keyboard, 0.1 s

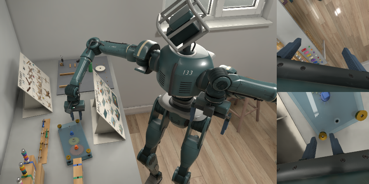R -349 1075 1077, 0 100 0, -99 0 -11, 35. L 269 683 660, 0 100 0, 84 0 -54, 110. Base. Camera 1932, 1 63 78, 100 -2 0

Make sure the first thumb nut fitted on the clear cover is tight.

R> d1 f4
